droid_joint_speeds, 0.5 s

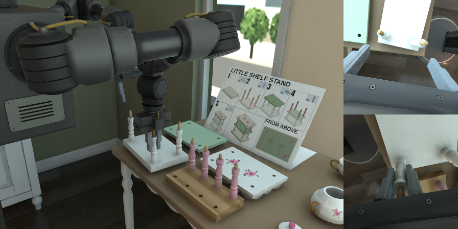R joints 96 13 -114 122 -68 -7 -68, 395 -111 92, 0 0 -100, 100 -9 0, 21. L joints 103 30 -105 116 -57 9 -97, 466 102 194, -3 -34 -94, -100 8 0, 110. Torso joints 737. Base. Camera -86 -838 567, 56 73 -38, 80 -60 1

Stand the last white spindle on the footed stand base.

[0.00, 0.00, 0.00, 0.00, 0.00, -0.01, 0.00, 0.68, 0.00, 0.00, 0.00, 0.00, 0.00, 0.00, 0.00, 0.00, 0.000, 0.000, 0.000, 0.000]
